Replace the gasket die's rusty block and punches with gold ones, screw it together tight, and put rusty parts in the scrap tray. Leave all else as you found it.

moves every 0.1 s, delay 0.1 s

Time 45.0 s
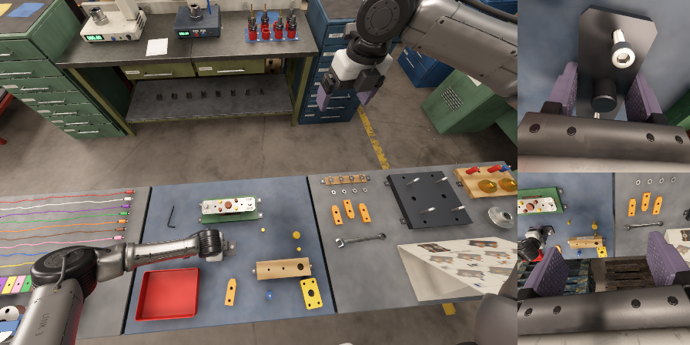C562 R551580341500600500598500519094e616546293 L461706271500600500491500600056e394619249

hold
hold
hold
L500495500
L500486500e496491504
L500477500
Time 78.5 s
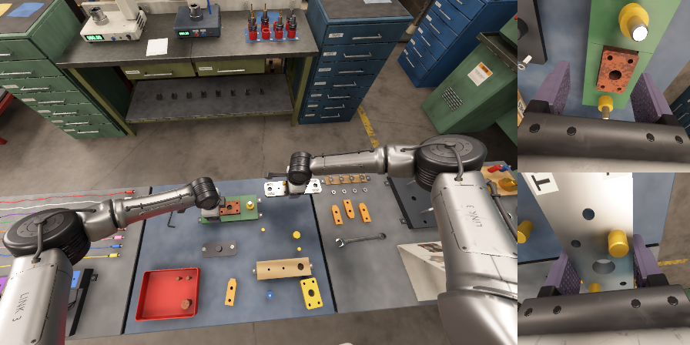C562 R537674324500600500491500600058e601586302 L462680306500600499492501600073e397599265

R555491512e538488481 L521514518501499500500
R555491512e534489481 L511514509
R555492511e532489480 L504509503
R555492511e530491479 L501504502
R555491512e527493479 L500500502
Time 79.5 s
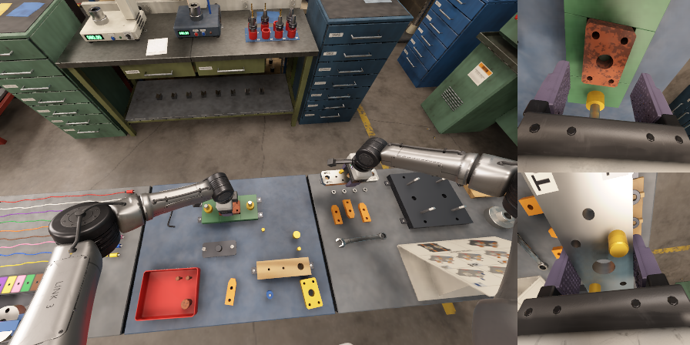C562 R593669335500600500492500600058e632577282 L469686312500600500491500600073e409604271

R514494504
hold
hold
hold
hold
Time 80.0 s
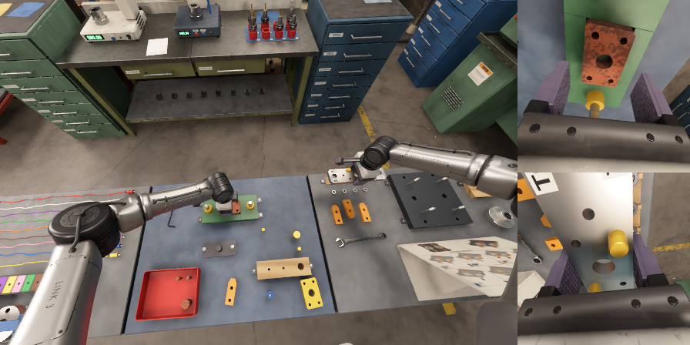C562 R598669336500600500492500600058e635577279 L469686312500600500491500600073e409604270

hold
R501494502
R501494503 L502500502
hold
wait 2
L500507501
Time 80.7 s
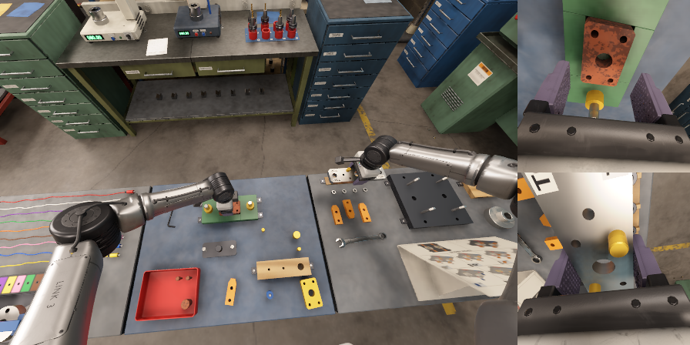C562 R598669336500600500492500600058e634577280 L470686312500600500491500600073e409604271

L501516501
L501521501
L501522501
L500520502
L500517501
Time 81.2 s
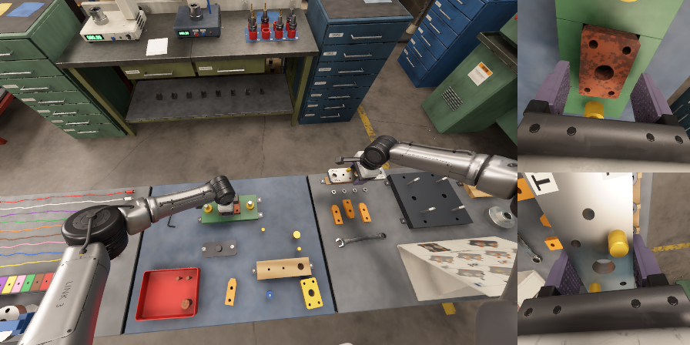C562 R598669336500600500492500600058e634577280 L470694312500600500491500600073e412609270

L501509501
L501503501
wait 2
L501499501500500500460
L501499501500500500460
L500500501500500500460
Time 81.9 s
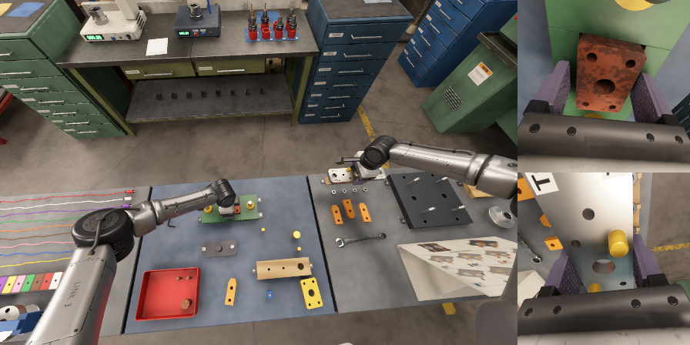C562 R598669336500600500492500600058e634577280 L470699312500600500491500600073e414612269

L500500501
hold
hold
hold
L501499502500500500460
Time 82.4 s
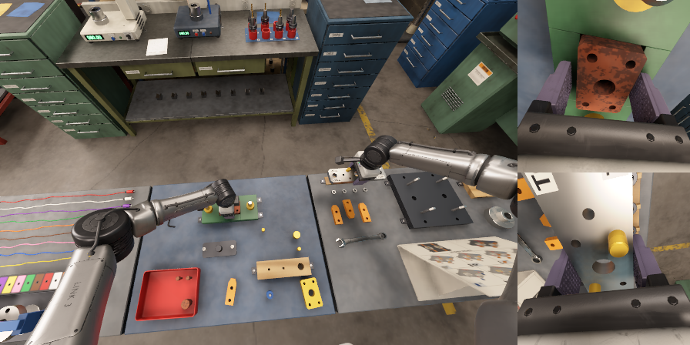C562 R598669336500600500492500600058e634577280 L470699312500600500491500600066e414612269

L501500502500500500460
L501500501500500500490
L501499501500500500490
L501495501500500500490e499494502
L501489501
L501480502
